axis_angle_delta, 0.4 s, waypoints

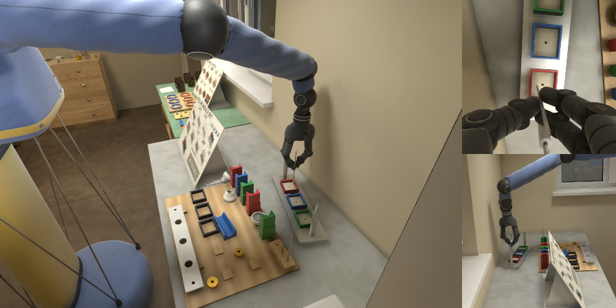R 962 -314 883, -6 -3 -100, -97 23 5, 0, tips 0 -9 176, 15 9 178, -15 5 178. Base. Camera 462 -1011 1471, 27 79 -54, 94 -34 -4

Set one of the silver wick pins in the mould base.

position: -0.8 0.4 -1.1; thumb: 0.0 0.3 -0.1; index: 0.0 -0.3 -0.1; middle: 0.0 -0.2 0.0
base: 0.0 0.0 0.0
